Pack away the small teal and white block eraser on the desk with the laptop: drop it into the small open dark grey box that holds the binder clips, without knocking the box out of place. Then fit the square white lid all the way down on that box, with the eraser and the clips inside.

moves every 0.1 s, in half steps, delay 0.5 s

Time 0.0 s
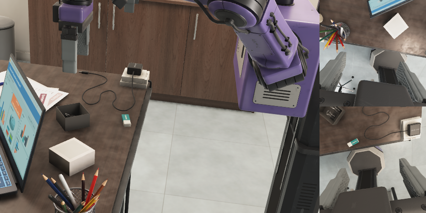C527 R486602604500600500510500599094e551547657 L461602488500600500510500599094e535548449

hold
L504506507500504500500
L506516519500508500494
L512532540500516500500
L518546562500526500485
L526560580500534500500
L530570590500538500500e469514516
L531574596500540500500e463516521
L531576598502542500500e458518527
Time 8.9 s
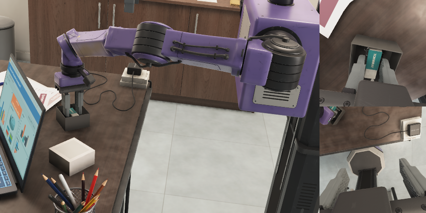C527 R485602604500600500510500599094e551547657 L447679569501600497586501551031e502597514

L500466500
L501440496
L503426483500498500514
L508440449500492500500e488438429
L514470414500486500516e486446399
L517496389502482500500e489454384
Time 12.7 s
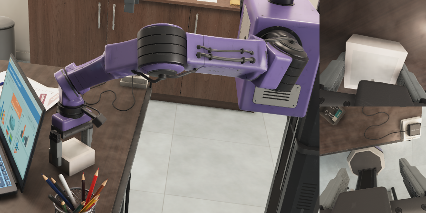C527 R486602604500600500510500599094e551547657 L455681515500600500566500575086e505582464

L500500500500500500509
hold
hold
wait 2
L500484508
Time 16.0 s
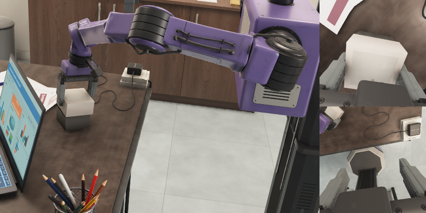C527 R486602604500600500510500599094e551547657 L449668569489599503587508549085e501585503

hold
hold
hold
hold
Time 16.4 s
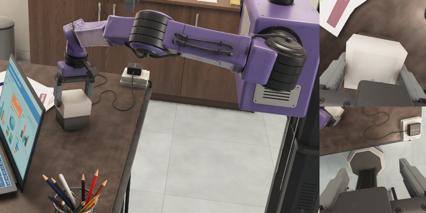C527 R486602604500600500510500599094e551547657 L446670569495600501587504549085e501590508

L504514499500500498500
L506528499
L508538498
L506536499
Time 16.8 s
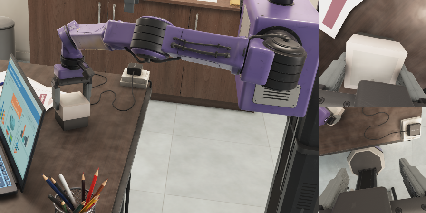C527 R486602604500600500510500599094e551547657 L446672569499600500587501549085e502593511

L504528499
L502522500
L502514500
hold
L500504500
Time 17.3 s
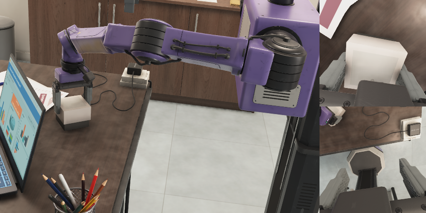C527 R485602604500600500510500599094e551547657 L447677569500600500587500549085e502595511

hold
R500500500
L500504500500500500510
hold
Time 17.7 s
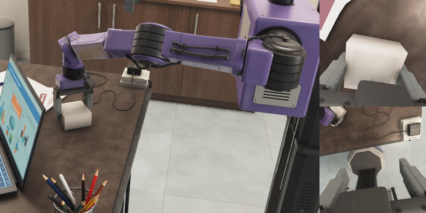C527 R486602604500600500510500599094e551547657 L447680569500600500587500549085e502597512

hold
hold
L500496500
L500486500
L500472500
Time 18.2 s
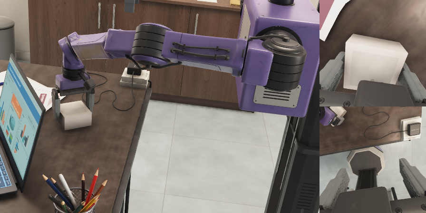C527 R486602604500600500510500599094e551547657 L447680569500600500587500549094e502597512

L500448500
L506428499e494458479
L518414497e495444464
L531410494
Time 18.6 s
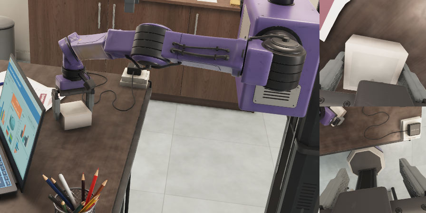C527 R486602604500600500510500599094e551547657 L447680569500600500587500549094e502597512

L540418494500500498500
L538428497
L532448498
L522464498
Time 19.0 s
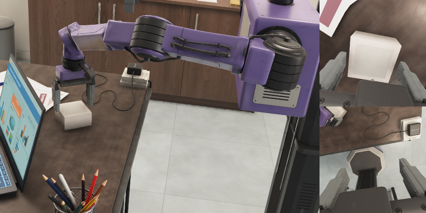C527 R486602604500600500510500599094e551547657 L448669569499600500587501549094e501590508

L514480497
hold
hold
hold
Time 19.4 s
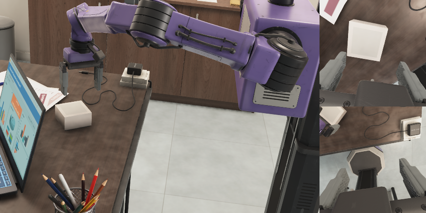C527 R486602604500600500510500599094e551547657 L454656568499600500587500549094e502579502

hold
hold
hold
hold
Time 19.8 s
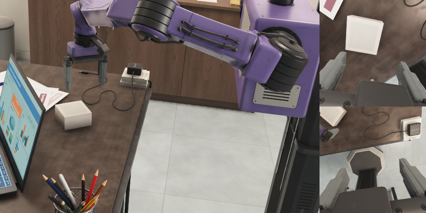C527 R486602604500600500510500599094e551547657 L456653568500600500587500549094e502577501

hold
hold
hold
hold
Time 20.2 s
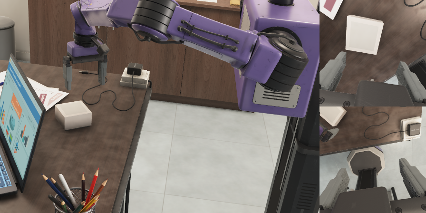C527 R486602604500600500510500599094e551547657 L456653568500600500587500549094e502577501

hold
hold
hold
hold
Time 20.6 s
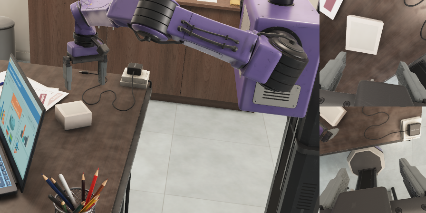C527 R486602604500600500510500599094e551547657 L456653568500600500587500549094e502577501

done
